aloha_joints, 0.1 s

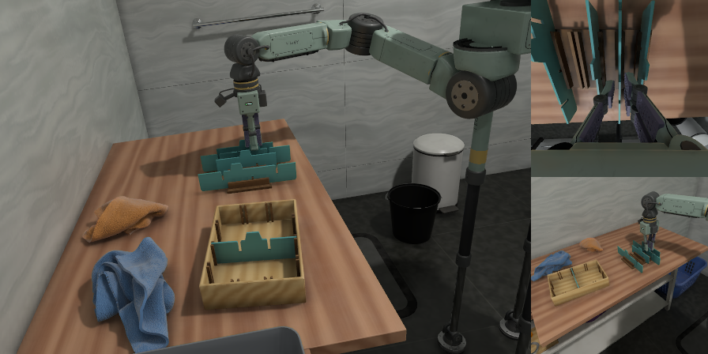R joints 71 106 -89 89 -74 92 26, 723 -232 77, 0 0 -100, -13 -99 0, 16. Torso joints 583. Camera 872 850 517, -14 -88 -45, -97 20 -10
[1.237, 1.854, -1.546, 1.556, -1.287, 1.603, 0.453, 0.13, 0.583]

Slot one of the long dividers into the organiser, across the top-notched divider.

[1.237, 1.851, -1.548, 1.557, -1.288, 1.601, 0.454, 0.00, 0.583]
